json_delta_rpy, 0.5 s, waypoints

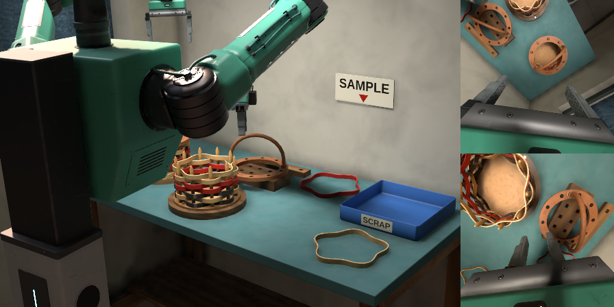R 612 12 200, 0 -1 -100, 88 48 0, 34. L 647 296 444, 0 -1 -100, -57 82 0, 110. Base. Camera -890 -1016 746, 77 55 -32, 57 -82 -4

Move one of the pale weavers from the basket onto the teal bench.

{"right": {"position": {"x": -163.4, "y": -28.9, "z": -24.4}, "rotation": {"roll": 0.2, "pitch": 0.2, "yaw": 9.0}, "grip": 0.13}, "left": {"position": {"x": 0.3, "y": 0.3, "z": -0.3}}, "base": {"forward": 0.0, "left": 0.1, "turn_left": 0.0}}
